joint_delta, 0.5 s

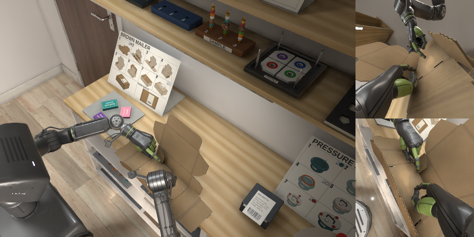R joints 33 21 -43 117 32 -99 26, 405 -62 824, -17 -9 -98, 85 49 -19, 0, tips 33 78 95, 29 110 121, 5 41 64, -10 38 59, -22 37 54. L joints 34 37 -41 83 107 -54 -81, 507 107 796, 24 -44 -86, -8 88 -47, 0, tips 33 -78 95, 29 -111 121, 5 -40 64, -10 -38 59, -22 -38 55. Torso joints 378. Base. Camera 73 -474 1876, 47 46 -75, 70 -72 0

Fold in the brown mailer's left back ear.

R505493491478505490495500t500500500i502505498m500500500r500500500l500500500 L502499500497500499501500t501500500i499501501m500500500r500501501l500500500
